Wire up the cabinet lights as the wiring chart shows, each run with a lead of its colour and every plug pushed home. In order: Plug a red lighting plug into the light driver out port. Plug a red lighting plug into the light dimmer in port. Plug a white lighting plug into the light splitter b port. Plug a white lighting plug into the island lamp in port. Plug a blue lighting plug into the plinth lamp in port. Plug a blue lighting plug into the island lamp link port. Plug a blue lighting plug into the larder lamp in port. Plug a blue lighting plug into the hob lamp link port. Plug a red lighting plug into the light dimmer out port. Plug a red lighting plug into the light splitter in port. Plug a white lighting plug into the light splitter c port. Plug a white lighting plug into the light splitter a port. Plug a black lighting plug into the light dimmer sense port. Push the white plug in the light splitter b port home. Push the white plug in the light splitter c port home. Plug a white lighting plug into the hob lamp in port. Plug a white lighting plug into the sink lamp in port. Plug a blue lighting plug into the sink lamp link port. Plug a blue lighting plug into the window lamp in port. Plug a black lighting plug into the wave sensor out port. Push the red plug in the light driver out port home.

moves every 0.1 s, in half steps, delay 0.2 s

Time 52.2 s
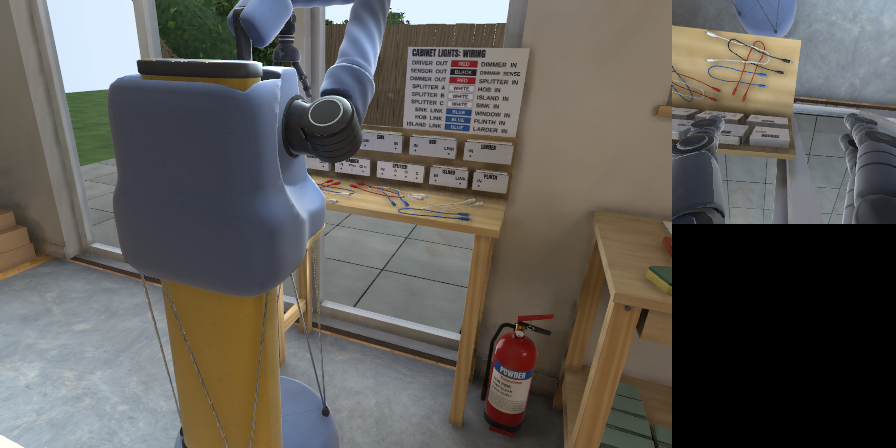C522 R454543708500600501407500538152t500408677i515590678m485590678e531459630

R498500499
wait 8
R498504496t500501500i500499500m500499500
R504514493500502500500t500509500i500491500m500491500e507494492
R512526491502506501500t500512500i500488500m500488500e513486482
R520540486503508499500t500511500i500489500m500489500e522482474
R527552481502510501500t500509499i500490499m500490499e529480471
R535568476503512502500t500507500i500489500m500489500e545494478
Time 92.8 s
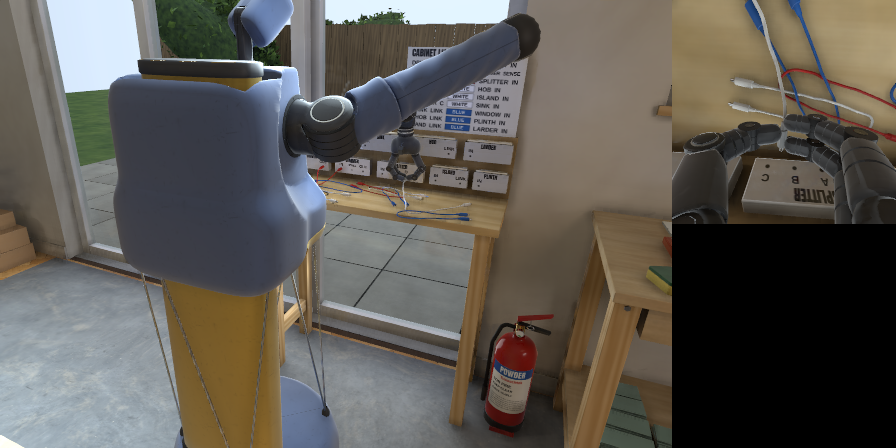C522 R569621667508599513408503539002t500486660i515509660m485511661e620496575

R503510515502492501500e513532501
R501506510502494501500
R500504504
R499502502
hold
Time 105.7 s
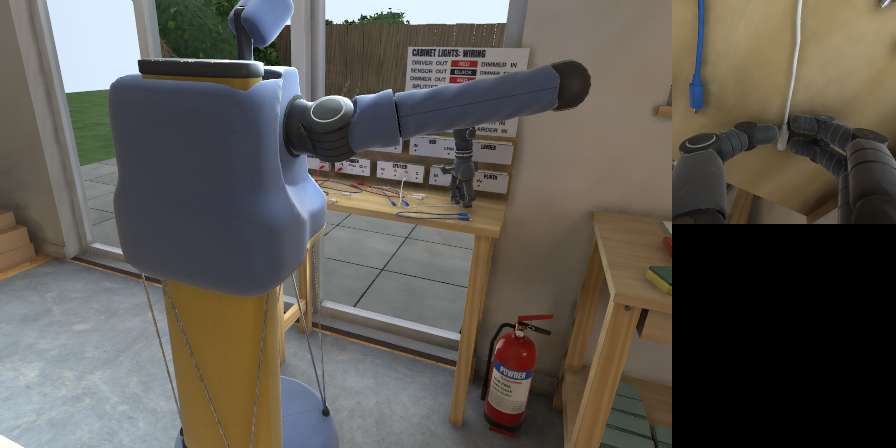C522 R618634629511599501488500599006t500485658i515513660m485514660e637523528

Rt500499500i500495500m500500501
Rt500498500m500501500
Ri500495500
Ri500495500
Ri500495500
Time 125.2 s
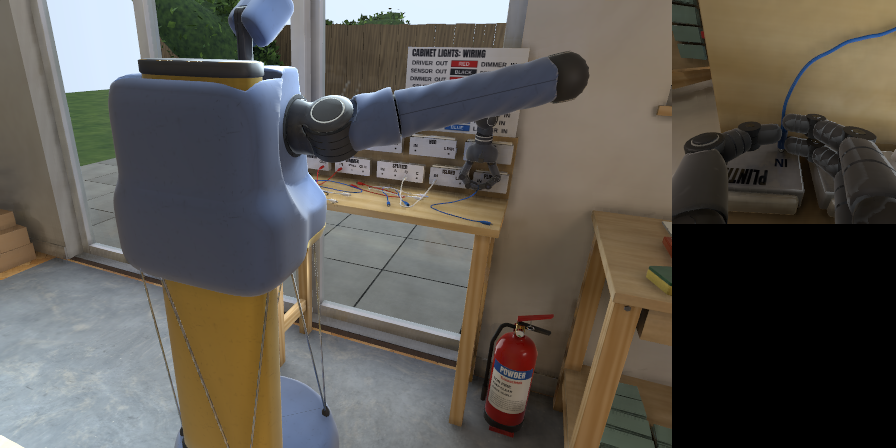C522 R636622647505599512408500538001t500486660i515508660m485512661e636518531

R503500511
R504500514
R504500514
R505500512
R505500515
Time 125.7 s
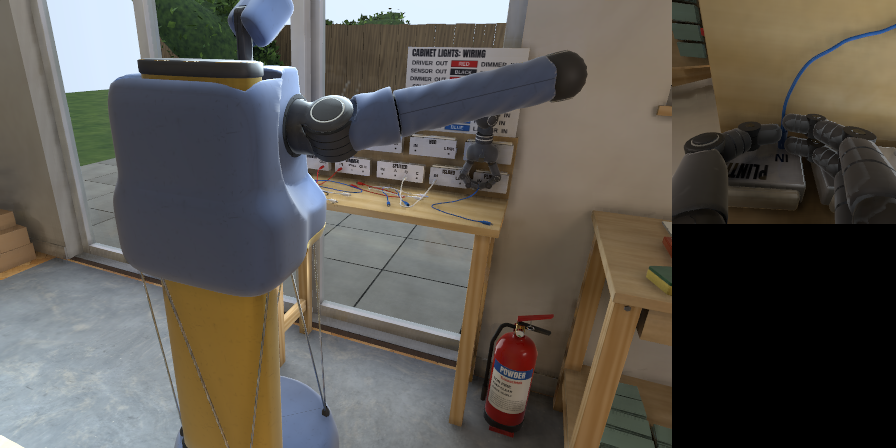C522 R636623649505599512408500538002t500486660i515508660m485512661e636518533

R498500499
hold
hold
hold
hold
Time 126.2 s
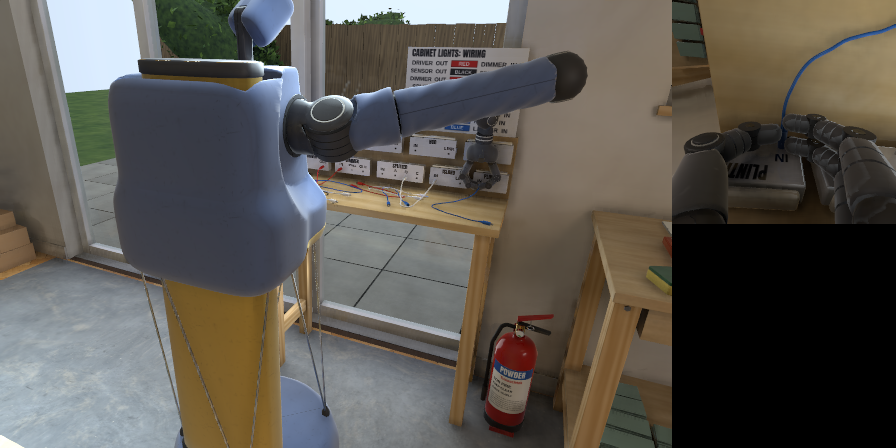C522 R636623649505599512408500538001t500486660i515508660m485512661e636518532

hold
R498500499
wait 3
Ri500487492
Rt500513491i500492494m500489493
Rt500502497i500503498m500499497
R498498496t500493500i500511499m500508499
Rt500491501i500513500m500509500
Rt500491500i500511501m500509500
R497500501t500496500i500505501m500504501
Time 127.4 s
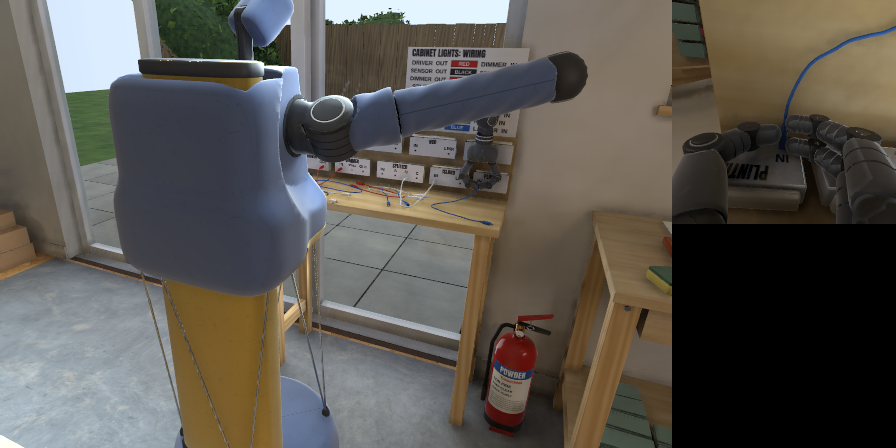C522 R637622648505599512408500538012t500481659i515516659m485517660e636518532

Rt500500499m500501500
hold
hold
R498496496
R493486491
R491474488500498500500
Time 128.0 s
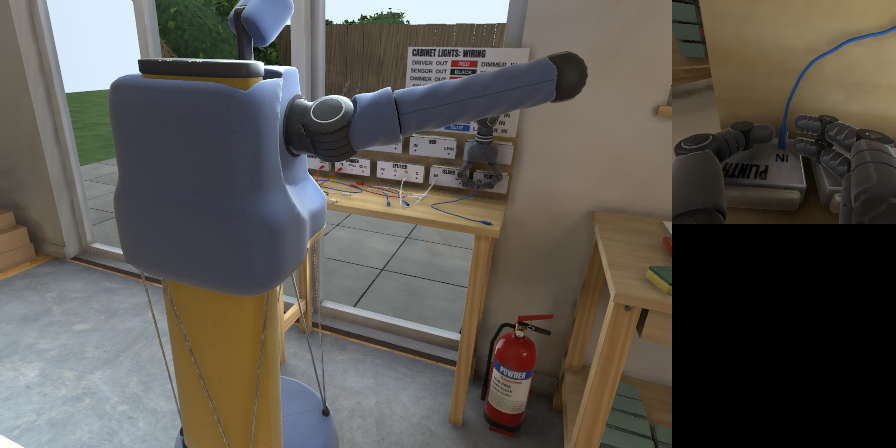C522 R637622648505599512408500538020t500478659i515521660m485521660e636518532

R484474488500492500500
R477480489500484500500
R468486491500472500500
R463492492499460502500
R456498492497448501500e499494497
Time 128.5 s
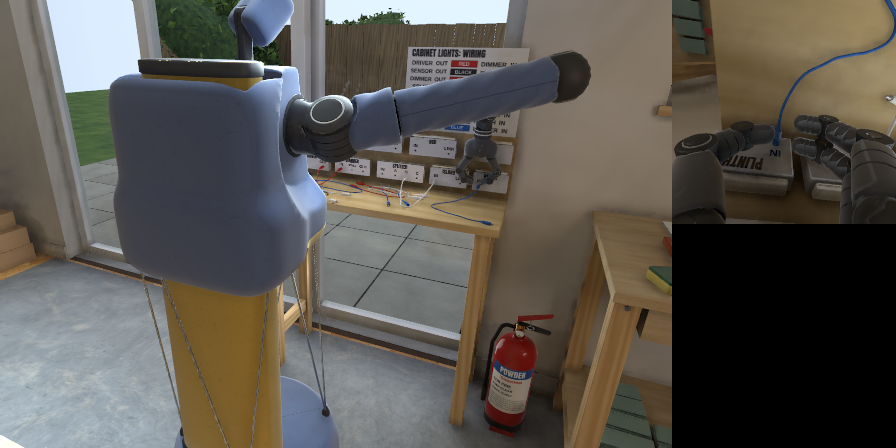C522 R631617645503599513403500523020t500478659i515521660m485521660e636518528

R450502491498440499500e498492499
R446504494500438500500e498494499
R444504493499438502500e499496502
R444502493499438502500e499494506
R444502493499438502500e499490506
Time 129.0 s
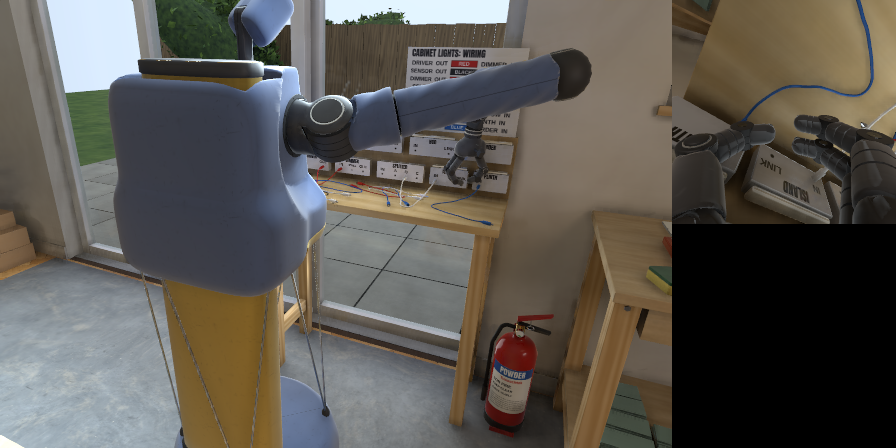C522 R619617644497599512403501474020t500478659i515521660m485521660e635516528

R444502493499438502500
R443502494499436502500
R443502494499436502500
R444502493502438501500e495486516
R444500493502438501500e492480521
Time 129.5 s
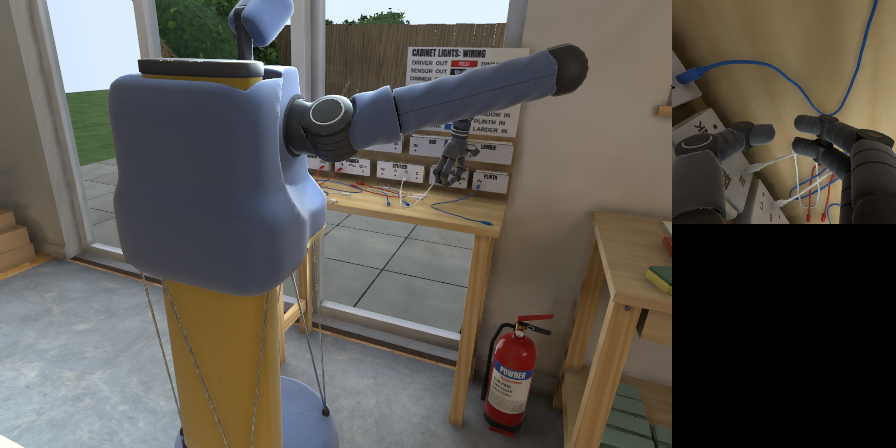C522 R603618642491599507439500421020t500478659i515521660m485521660e635513532

R444498493499438502500
R443500494499438502500
R443502494500438500500
R444502493500438500500e490476533
R444502493499438502500e488474537
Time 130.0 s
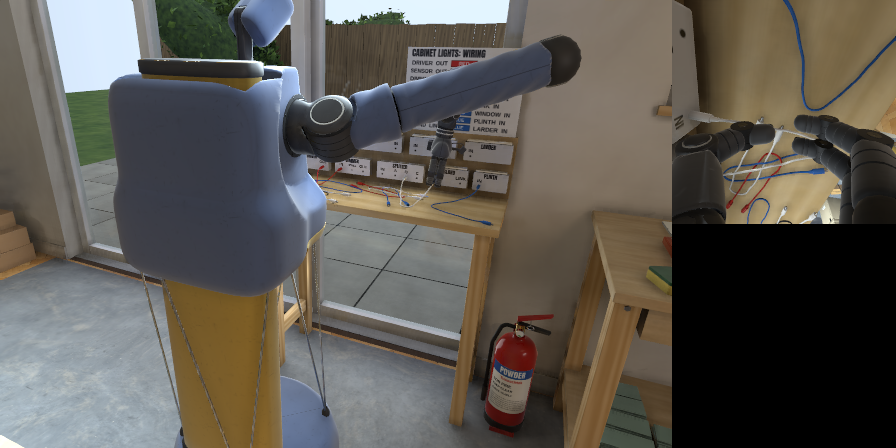C522 R589618641489599501487500401020t500478659i515521660m485521660e633508539

R441502493499436502500e488478540
R443502494500438500500e487478541
R444504493500438500500e486476540
R444506493501438503500e483478541
R442506492501438503500
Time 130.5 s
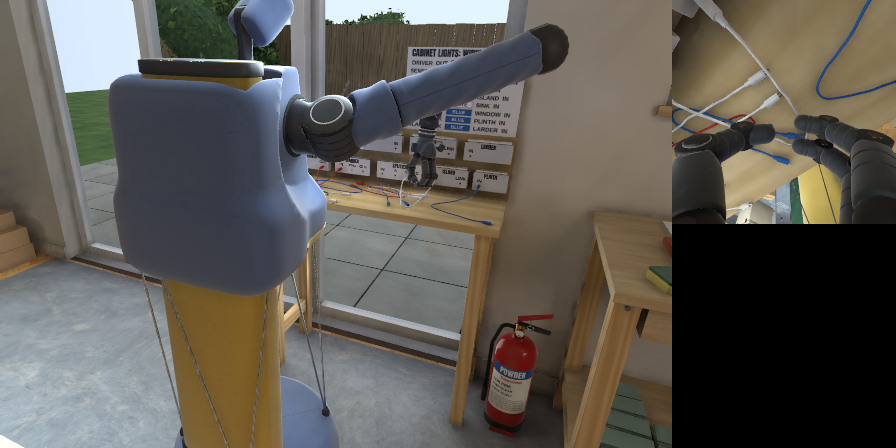C522 R575619639491599495544499410020t500478659i515521660m485521660e629501551

R443506494500438500500
R443508494500438500500
R446510494499438502500e479480548
R450512491501440503500e480482542
R454514491502442501500e480486542
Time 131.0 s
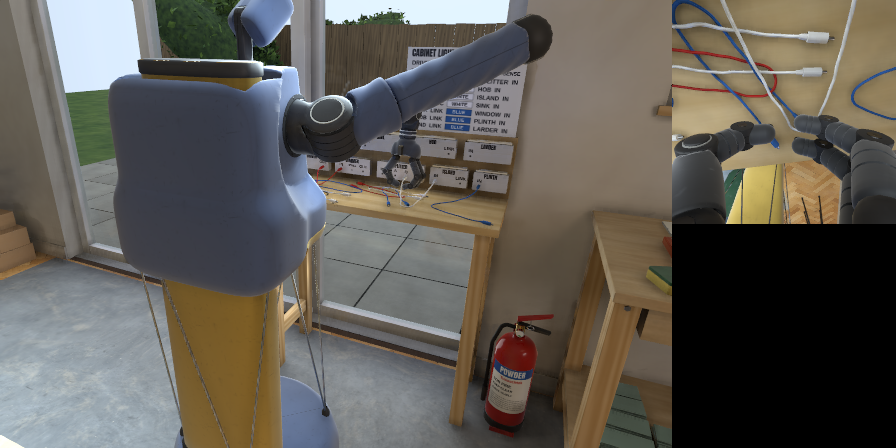C522 R559621637495599490589499455020t500478659i515521660m485521660e623495564

R459520490502450501500e485494538
R468524491500458500500
R480526491499468502500
R491526492501478503500e509528508
R495520492502488501500e517538498
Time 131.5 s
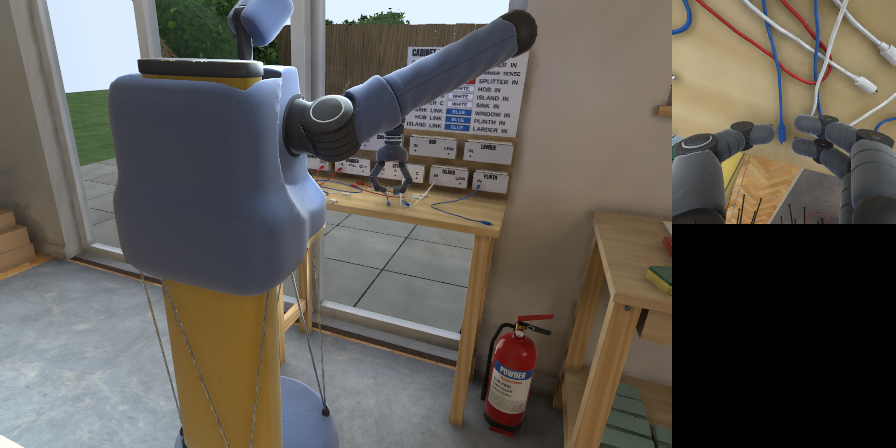C522 R551627635499599489600500493020t500478659i515521660m485521660e619494575

R499514495500494500500e515532497
R497506498500496500500e508518498
hold
R498500499
hold
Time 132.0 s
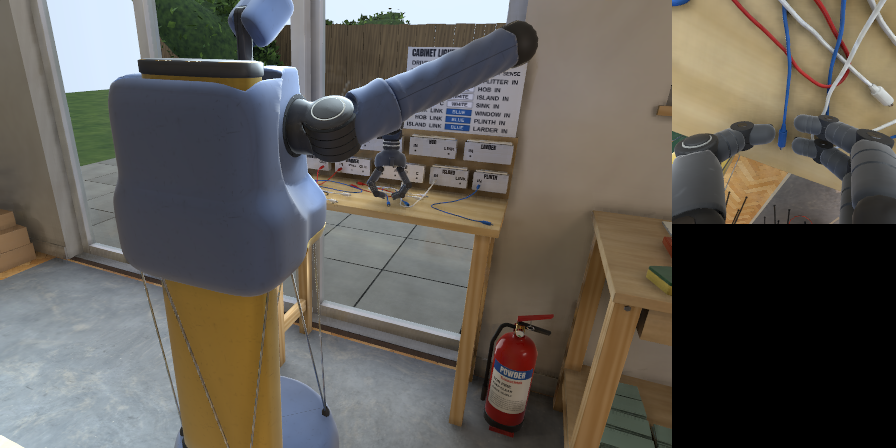C522 R551629635500599489600500498020t500478659i515521660m485521660e622500575

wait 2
R498502499500502500500
R498506499501506498500
R497510498501506498500
R496510495
R497510494
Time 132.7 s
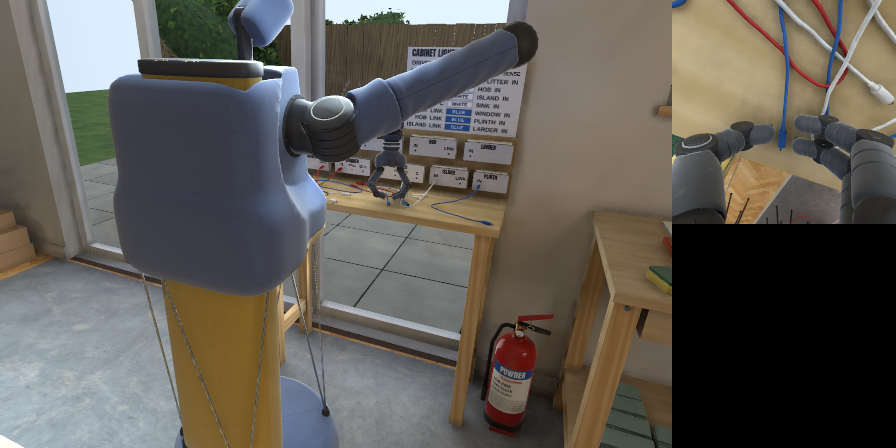C522 R551631634500599489600500495020t500478659i515521660m485521660e622500575

R498510492
R499510490
R498508492
R497506494
R497506494
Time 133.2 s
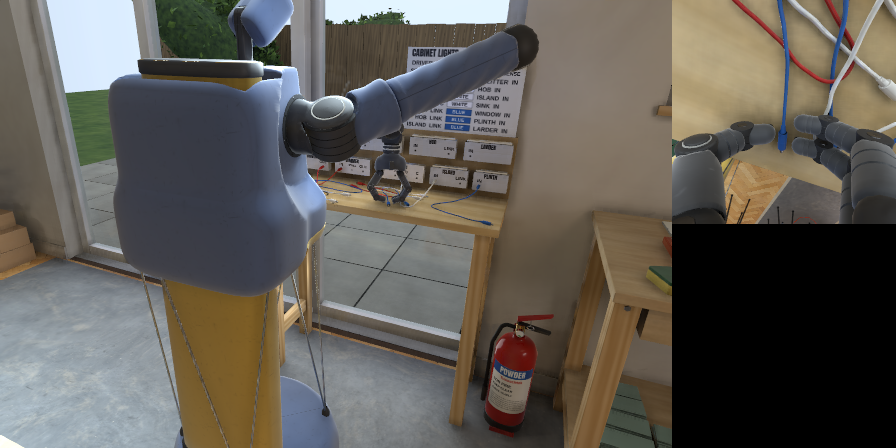C522 R551633633500599490600500495020t500478659i515521660m485521660e623502575

R497506494
R499506495
R499506495
R497506494
R497500501
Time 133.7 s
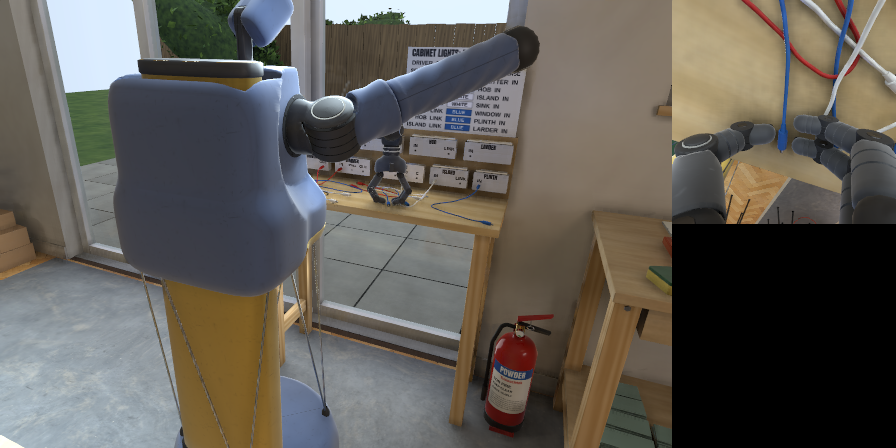C522 R551634631500599490600500495020t500478659i515520659m485521660e623503574

Ri500501502
hold
Ri500501502
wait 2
Rt500505500i500495501m500495500
Ri500495500
Ri500495500m500495500
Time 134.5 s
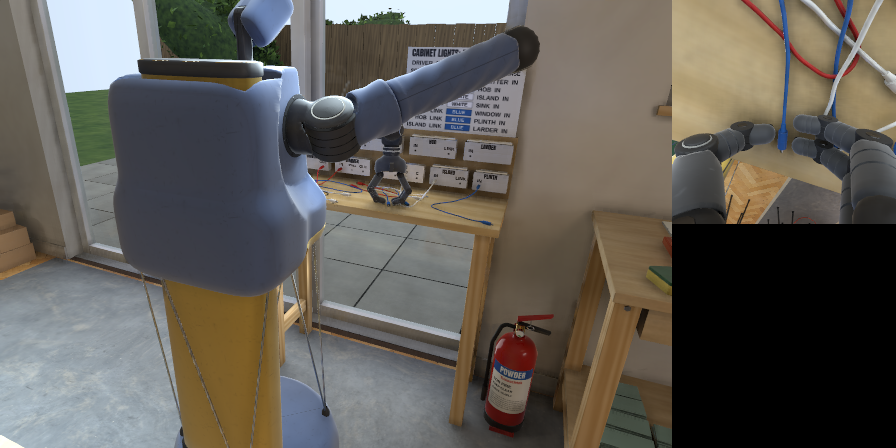C522 R551634632500599490600500495018t500479659i515519660m485520660e623503574

Rt500503500i500495500m500495500
Rt500503500i500495500m500495500
Rt500503500m500495500
Rt500504500i500496501m500495500
Rt500499500i500496501m500501500
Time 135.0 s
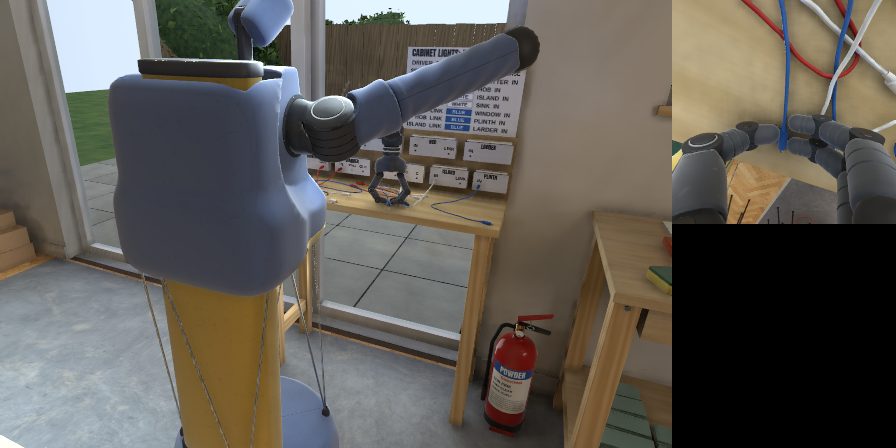C522 R551634632500599490600500495005t500485659i515512660m485513660e623503575

Ri500495500m500501499
Rt500502499i500499500m500498499
Rt500505497i500499498m500495498
Rt500505498
Ri500499499
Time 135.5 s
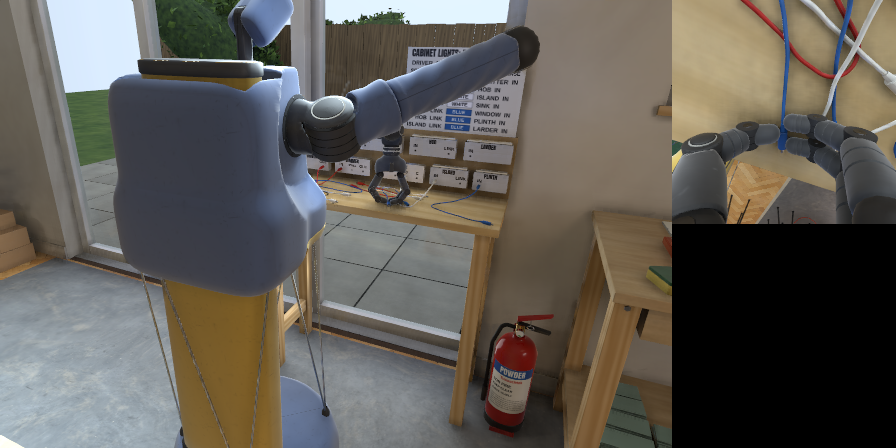C522 R551634632500599490600500495004t500485659i515509660m485512660e623503574

hold
hold
hold
hold
hold
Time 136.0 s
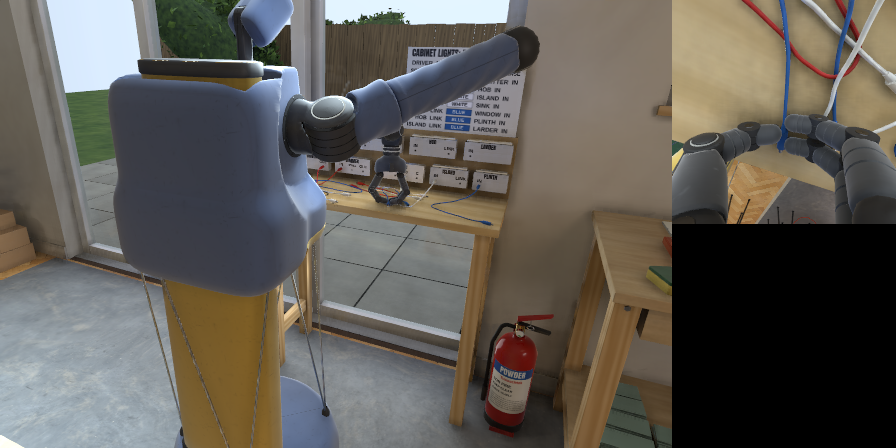C522 R551634632500599490600500495003t500485658i515510660m485512660e623503575

hold
Rt500502499i500500499m500499499
Rt500499500i500504500m500502500
Rt500496500i500506500m500505500
Ri500506501m500505500
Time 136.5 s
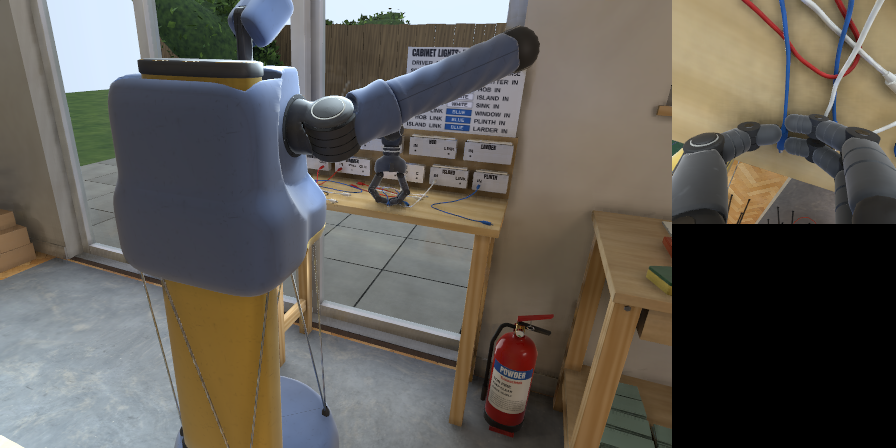C522 R551634632500599490600500495004t500485658i515511659m485512660e623503575

Rt500496500
Rt500499500i500503501
Ri500503501
Ri500503501
Ri500503501
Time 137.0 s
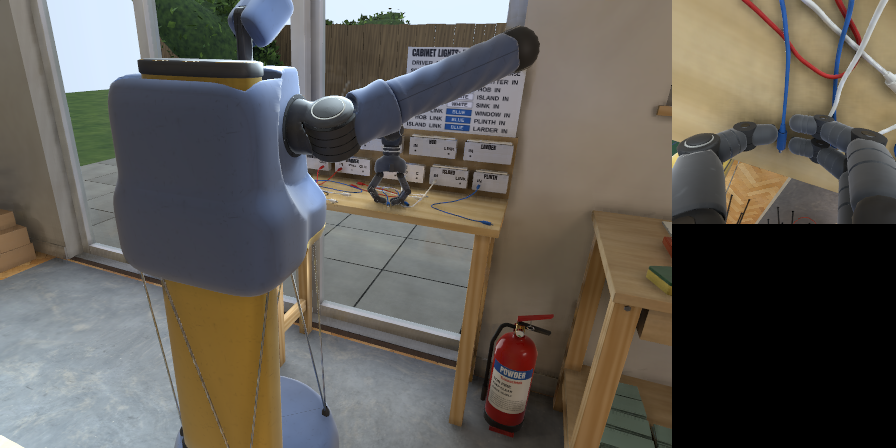C522 R551634632500599490600500495013t500481658i515517660m485517660e623503575

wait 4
R497500501
Ri500502502
hold
hold
R498502499t500505500i500496500m500495500
Ri500495500
Ri500495500m500495500
Rt500504500i500495500m500495500
Rt500498500i500495500m500500499
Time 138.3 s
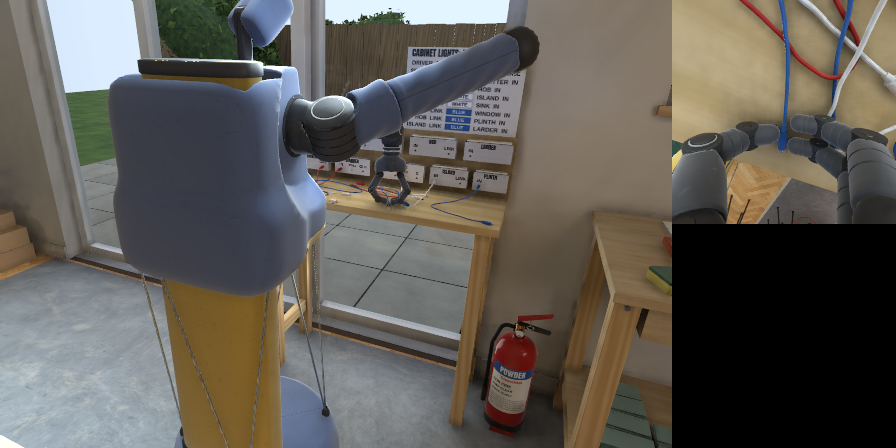C522 R551634632500599490600500495005t500486658i515514660m485513660e623503575

R498502499i500495500
Ri500495500
Ri500495500
Ri500495500
Ri500495500m500500501
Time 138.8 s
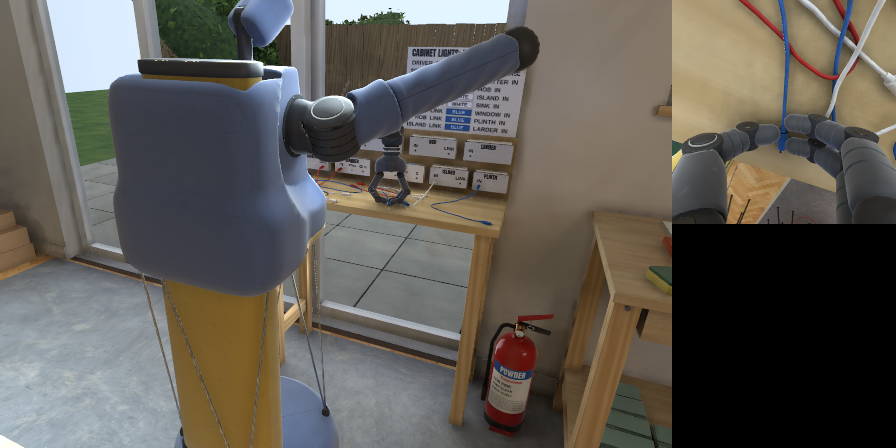C522 R551634632500599490600500495005t500484659i515508660m485513660e623503575

Rt500503499i500499499m500499500
Rt500505498i500499498m500497499
hold
Ri500498499
hold
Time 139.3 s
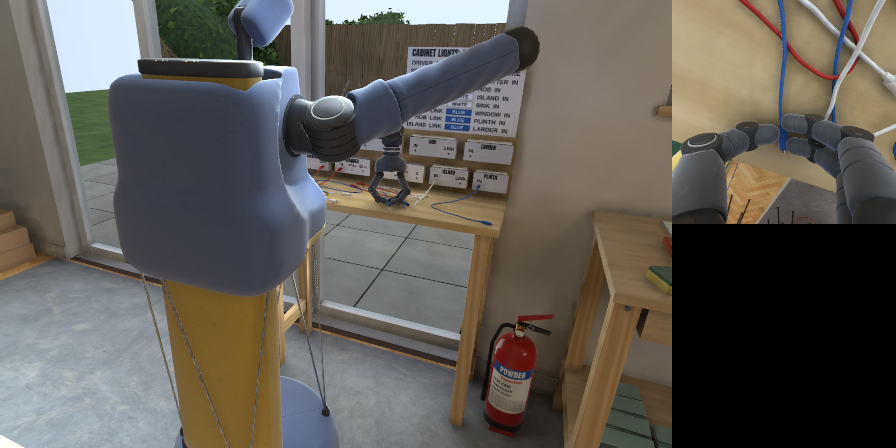C522 R551634632500599490600500495003t500484658i515507660m485514660e623503575

hold
hold
hold
Rt500504498i500497498
Rt500502499i500500499m500498499
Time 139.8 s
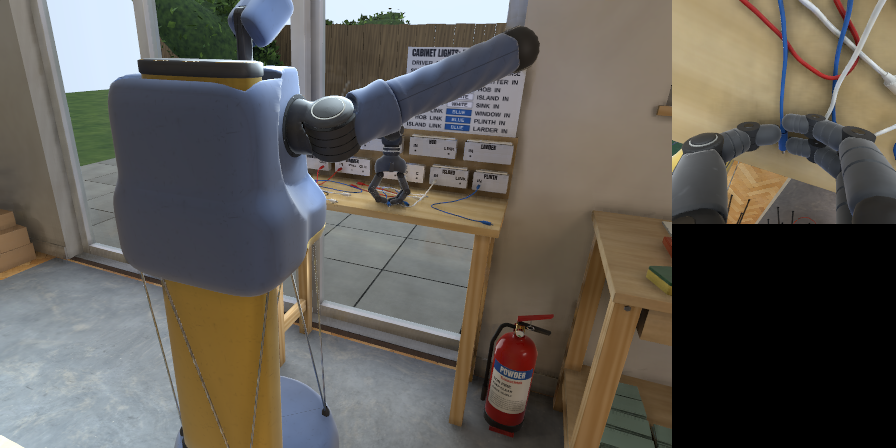C522 R551634632500599490600500495003t500485658i515507660m485513660e623503575

Rt500499500i500506500m500501500
Rt500497501i500509500m500503500
Rt500496501i500509500m500504500
Rt500496501
Rt500498500i500504501
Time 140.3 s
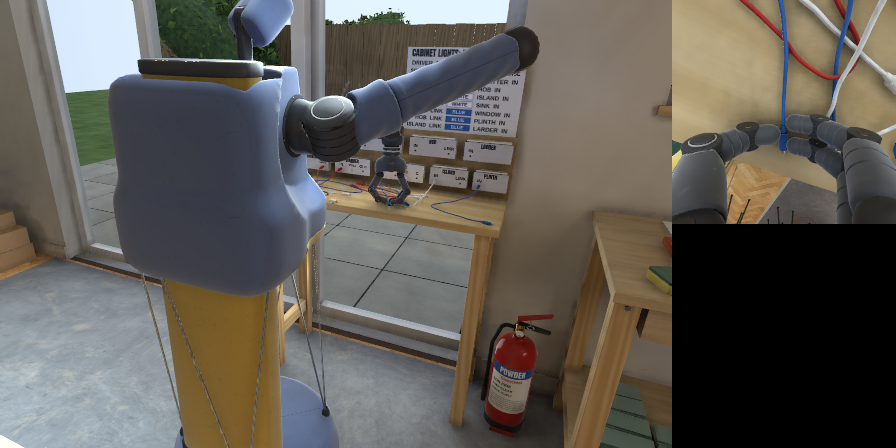C522 R551634632500599490600500495011t500482659i515515659m485516660e623503575

hold
Ri500502501
Ri500502501
Rt500501500
Ri500502501
hold
hold
Ri500502502
R497502501
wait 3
Rt500505500i500496501m500495500
Ri500495500
Rm500495500
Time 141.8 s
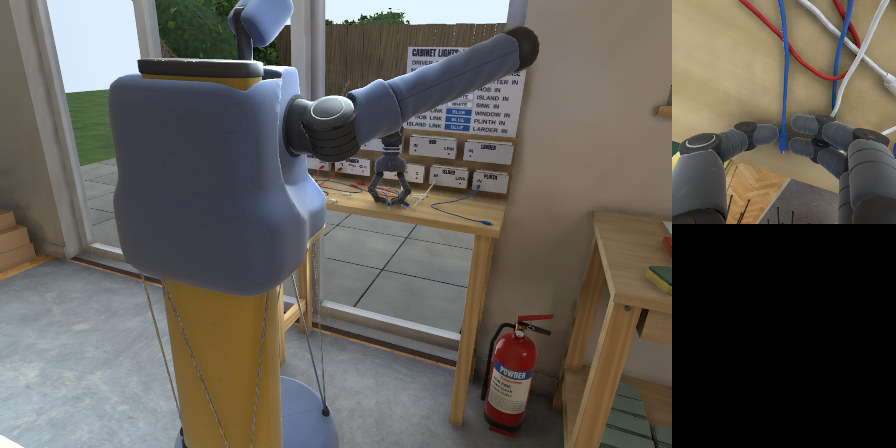C522 R551634632500599490600500495012t500483658i515517660m485517660e623503575

Rt500501500i500495500m500495500
Rt500498500i500496500m500500499
Ri500495500
Ri500495500
Ri500495500
